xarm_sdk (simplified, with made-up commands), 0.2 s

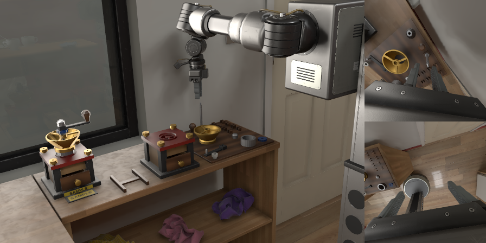R 455 -283 368, 0 0 -100, 0 -100 0, 110. L 634 179 172, -1 0 -100, 69 -72 0, 30. Base. Camera -781 1090 674, 81 -47 -35, -52 -85 -5
right.set_servo_cartesian([454.7, -283.3, 367.6, -180.0, 0.0, 0.0])
right.set_gripper_position(850)
left.set_servo_cartesian([634.4, 178.8, 172.3, -179.8, 0.3, 43.9])
left.set_gripper_position(231)
base.move(0.0, 0.0, 0.0)

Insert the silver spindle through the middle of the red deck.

right.set_servo_cartesian([454.4, -282.3, 367.9, -180.0, 0.0, 0.0])
left.set_servo_cartesian([639.8, 167.7, 161.9, -180.1, 0.0, 46.6])
